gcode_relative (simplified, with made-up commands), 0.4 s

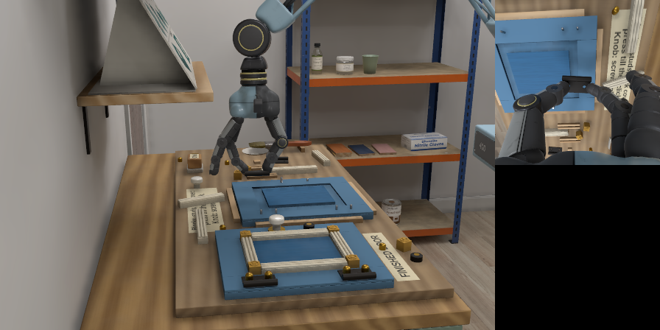R 719 17 115, -1 12 -99, 100 2 -1, 31, tips 0 -27 176, 30 94 176, 0 27 179, -30 95 176. Base. Camera 743 1292 507, 0 -95 -30, -100 1 -1

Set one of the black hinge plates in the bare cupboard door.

G91 G1 X-14.9 Y85.6 Z-23.6 A0.0 B0.0 C4.1 S15.7
